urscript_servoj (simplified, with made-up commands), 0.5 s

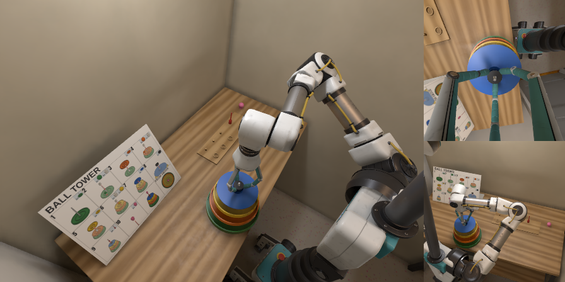R joints 121 13 -83 123 115 -88 -39, 377 104 192, 0 0 -100, -87 50 0, 29, tips 0 -19 199, 18 9 199, -19 14 199. Torso joints 245. Base. Camera 191 453 862, 45 -47 -76, -68 -73 5
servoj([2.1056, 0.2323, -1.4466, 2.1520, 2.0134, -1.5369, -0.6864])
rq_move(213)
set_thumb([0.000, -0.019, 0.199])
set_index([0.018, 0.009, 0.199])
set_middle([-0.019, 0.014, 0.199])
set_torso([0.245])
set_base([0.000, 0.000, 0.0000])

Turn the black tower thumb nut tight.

servoj([2.2925, 0.2227, -1.5985, 2.1384, 2.1161, -1.3677, 0.4512])
rq_move(235)
set_thumb([0.000, 0.008, 0.188])
set_index([-0.019, -0.007, 0.182])
set_middle([0.015, -0.014, 0.182])
set_base([0.000, 0.000, -0.0001])
